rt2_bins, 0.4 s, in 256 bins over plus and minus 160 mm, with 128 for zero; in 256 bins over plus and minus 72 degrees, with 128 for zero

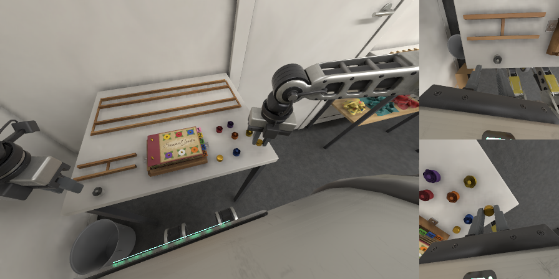R 307 -254 830, 0 -1 -100, -47 -88 1, 22. L 304 280 864, 0 0 -100, -29 -96 0, 34. Base. Head -17 55. Camera 109 -21 1209, 55 -17 -82, -29 -96 0

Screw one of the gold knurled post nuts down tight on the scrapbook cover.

0 146 184 138 128 128 160 254 128 128 128 128 128 128 176 128 128 128 128 128
